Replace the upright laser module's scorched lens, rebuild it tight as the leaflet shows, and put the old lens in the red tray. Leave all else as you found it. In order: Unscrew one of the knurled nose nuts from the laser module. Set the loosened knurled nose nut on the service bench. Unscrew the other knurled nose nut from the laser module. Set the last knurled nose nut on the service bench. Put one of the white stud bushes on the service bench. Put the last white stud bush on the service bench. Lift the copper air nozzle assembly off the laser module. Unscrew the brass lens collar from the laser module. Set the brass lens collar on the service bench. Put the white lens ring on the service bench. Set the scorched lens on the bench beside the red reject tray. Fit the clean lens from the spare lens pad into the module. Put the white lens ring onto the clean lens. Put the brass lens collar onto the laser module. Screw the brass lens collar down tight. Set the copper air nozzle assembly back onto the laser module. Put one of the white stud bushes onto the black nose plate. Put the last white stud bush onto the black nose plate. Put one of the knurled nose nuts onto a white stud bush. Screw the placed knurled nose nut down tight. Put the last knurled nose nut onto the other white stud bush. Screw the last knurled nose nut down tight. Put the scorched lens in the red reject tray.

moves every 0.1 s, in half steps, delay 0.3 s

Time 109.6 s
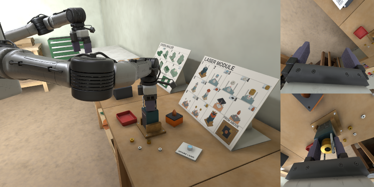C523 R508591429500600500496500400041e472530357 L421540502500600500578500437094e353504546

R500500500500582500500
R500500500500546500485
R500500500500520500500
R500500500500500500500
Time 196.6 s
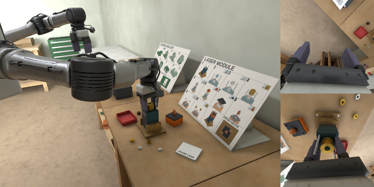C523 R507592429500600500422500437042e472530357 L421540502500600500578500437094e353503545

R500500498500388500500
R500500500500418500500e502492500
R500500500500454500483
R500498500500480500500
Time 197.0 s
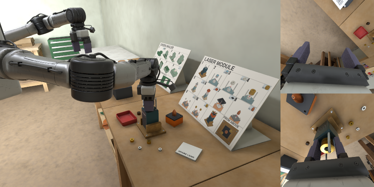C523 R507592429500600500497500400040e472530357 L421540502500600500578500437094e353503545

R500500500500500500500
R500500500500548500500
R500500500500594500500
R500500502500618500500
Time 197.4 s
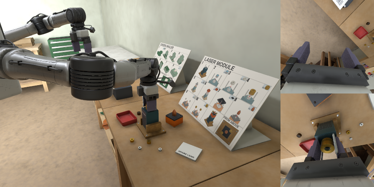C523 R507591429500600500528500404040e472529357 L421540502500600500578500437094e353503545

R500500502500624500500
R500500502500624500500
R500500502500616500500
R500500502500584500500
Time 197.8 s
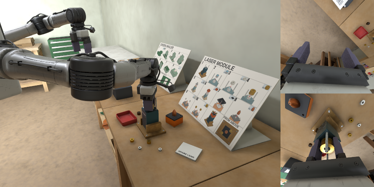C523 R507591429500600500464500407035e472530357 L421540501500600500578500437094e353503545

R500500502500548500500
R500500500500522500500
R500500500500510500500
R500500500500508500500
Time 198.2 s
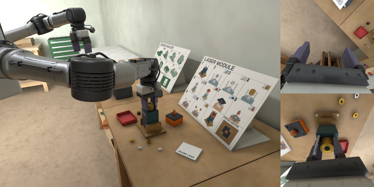C523 R507591429500600500412500452034e472530357 L421540501500600500578500437094e353503545

hold
hold
R500500500500506500510
R500500500500506500507
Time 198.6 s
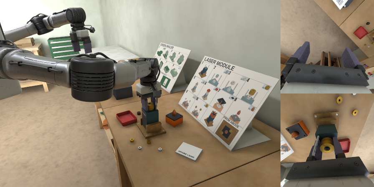C523 R507591429500600500411500455034e472530357 L421540501500600500578500437094e353503545

hold
hold
hold
hold
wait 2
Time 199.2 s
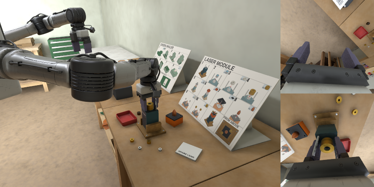C523 R507591429500600500410500457041e472530357 L421540502500600500578500437094e353503545

R500492500500482500500
R500482500500462500500
R500470500500444500500
R502462502500438500500
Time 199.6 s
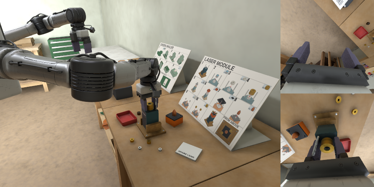C523 R507591429500600500410500457041e472530357 L421540501500600500578500437094e353503545

R511444506500452500500
R526432509500470500491
R555448519500468500500e518492535
R582478527500456500500e527496560
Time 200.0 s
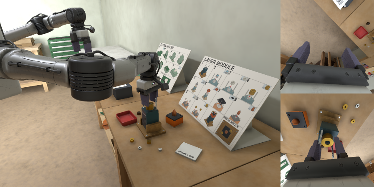C523 R508585429500600500433500425041e472529356 L421540501500600500578500437094e353503545

R593516533500450500500
R593550531500450500500
R577582524500458498500
R557596518500468498500
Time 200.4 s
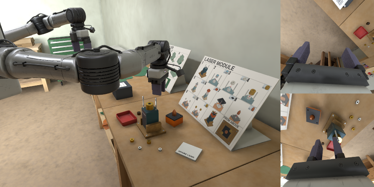C523 R521576434500600500456500410032e475528363 L421540501500600500578500437094e353503545

R533588509500482498500
R513566503500492498500
R504536499
hold
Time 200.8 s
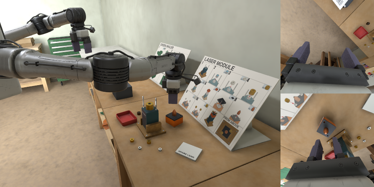C523 R535592438499600500483500402032e479533379 L421540502500600500578500437094e353503545

R502502500
hold
R500502500
R500512500
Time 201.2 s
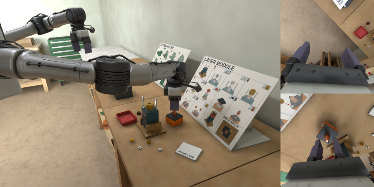C523 R536598439500600500485500401032e480537382 L421540501500600500578500437094e353503545

R500522500
R500528500
R498528500
R500522500
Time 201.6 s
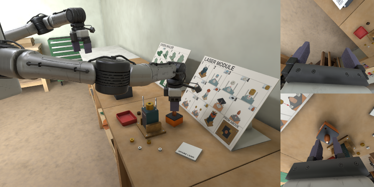C523 R536600439500600500484500401032e480537382 L421540501500600500578500437094e353503545

R500516500500500500477
hold
hold
hold
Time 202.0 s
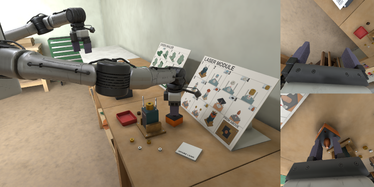C523 R536605439500600500484500401032e479539383 L421540502500600500578500437094e353503545

hold
R500500500
hold
hold
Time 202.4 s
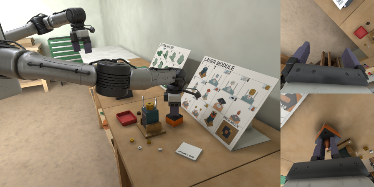C523 R536606439500600500484500401019e479540383 L421540502500600500578500437094e353503545

R500486500
R500468500
R502444500e502472489
R500424500
R496406499500502500500
R489396496500504500500
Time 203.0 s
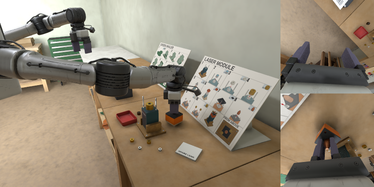C523 R536602439500600500484500401018e479539382 L421540502500600500578500437094e353503545

R478392492500506500500
R469396488500508502500
R453404483500512502500
R440416480500516500500
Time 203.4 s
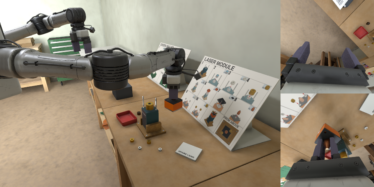C523 R534582438501600500482500402018e479532378 L421540502500600500578500437094e353503545

R427436477500518500500
R421458474500520502500
R425484475500520502500
R436506479500516502500
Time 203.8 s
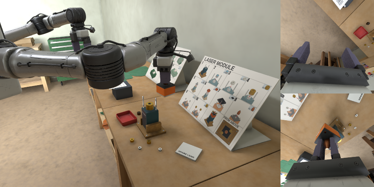C523 R524563434501600500473500404018e477526369 L421540502500600500578500437094e353503545

R458520486498510502500
R476522493498506502500
R491514498
hold
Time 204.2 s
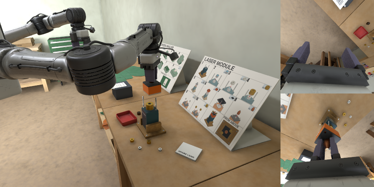C523 R509560430501600500461500408018e473525358 L421540501500600500578500437094e353503545

hold
hold
R500504500
R500508500500502498500
R500510500
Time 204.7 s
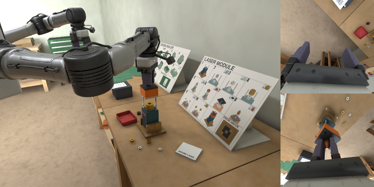C523 R507563429500600500460500408018e472525356 L421540502500600500578500437094e353503545

R500508502
R500506500
R500504500
R500504500
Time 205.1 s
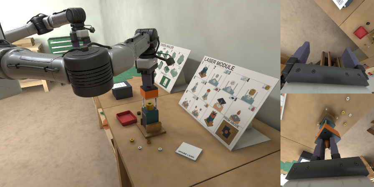C523 R507564429501600499459500409018e471525356 L421540502500600500578500437094e353503545

R500504500
R502504500
hold
hold
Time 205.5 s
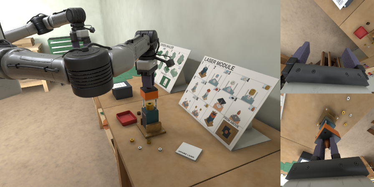C523 R507566429501600499459500409018e471526356 L421540501500600500578500437094e353503545

hold
R500504500
R500512500
R500522500
R500528500
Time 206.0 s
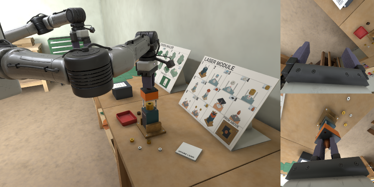C523 R507566429501600499459500409018e471526356 L421540502500600500578500437094e353503545

R500528500
R500528500
R500526500
R500524500
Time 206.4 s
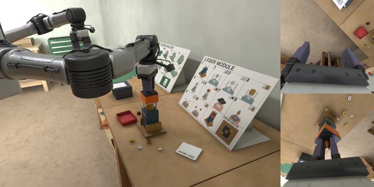C523 R507571429500600499459500409018e471526356 L421540502500600500578500437094e353503545

R500518500
R500514500
R500510500
R500508500
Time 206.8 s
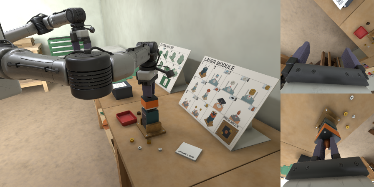C523 R507576429501600499459500409018e471527356 L421540502500600500578500437094e353503545

hold
hold
R500502500500500500511
hold
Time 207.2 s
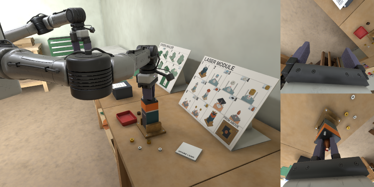C523 R507579429501600499459500409018e471528356 L421540502500600500578500437094e353503545

hold
hold
hold
hold
hold
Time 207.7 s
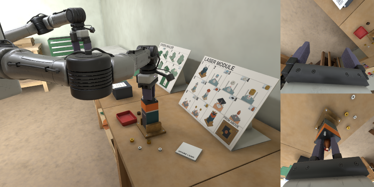C523 R507579429500600500459500409027e471528356 L421540502500600500578500437094e353503545

hold
R500474500
R502452498
R506448482
R512466459500500502494
R520502430
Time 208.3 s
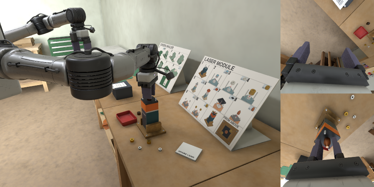C523 R507576429501600500459500409029e471528356 L421540502500600500578500437094e353503545

R525540409
R526570402
R525588405
R524602411
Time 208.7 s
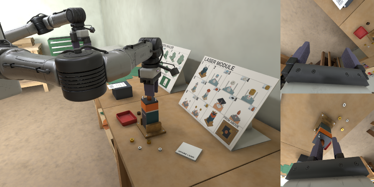C523 R511572419500600500459500409029e468526351 L421540502500600500578500437094e353503545

R522610422
R516614441
R512610459
R506590478
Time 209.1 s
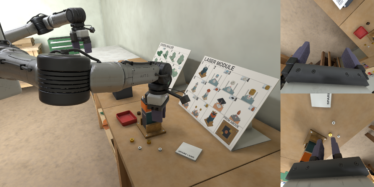C523 R516592399499600500459500409023e462524342 L421540501500600500578500437094e353503545

R502562491
R502530498
R500510500
hold
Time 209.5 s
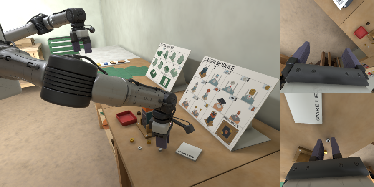C523 R518613391499600500459500409023e464527344 L421540502500600500578500437094e353503545

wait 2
R500508500
R500516500
R500518500
R500514500500500500485
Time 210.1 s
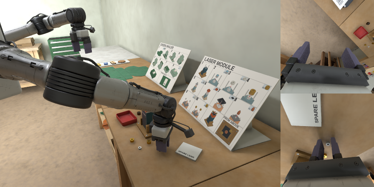C523 R518615391500600500459500409023e465528345 L421540502500600500578500437094e353503545

R500510500
hold
hold
hold
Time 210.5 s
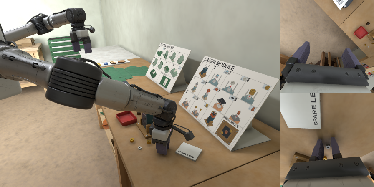C523 R518618391500600500459500409023e465529346 L421540502500600500578500437094e353503545

hold
hold
R500500500500500500496
hold
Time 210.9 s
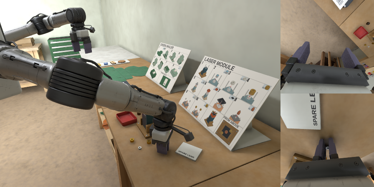C523 R518619391500600500459500409012e465529346 L421540502500600500578500437094e353503545

hold
R500474502
R499446506
R500416518
R499396535
R500386555
R499388570
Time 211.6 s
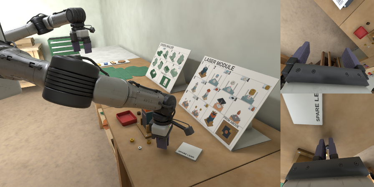C523 R518612392500600500459500409012e464528344 L421540502500600500578500437094e353503545

R498396584
R497404593
R499426592
R499452580
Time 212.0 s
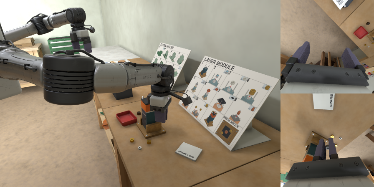C523 R517588404500600500459500409012e464525344 L421540501500600500578500437094e353503545

R498484556
R499506535
R499512516
hold
